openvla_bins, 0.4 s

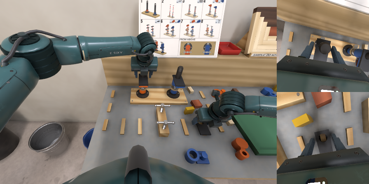R 296 143 544, 0 52 86, 100 1 -1, 58. L 25 -86 586, 0 36 93, 100 1 0, 58. Base. Head 0 44. Camera 501, 0 -72 -69

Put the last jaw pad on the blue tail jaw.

128 128 128 128 128 128 86 128 128 128 128 128 128 143 128 128 128 128 128
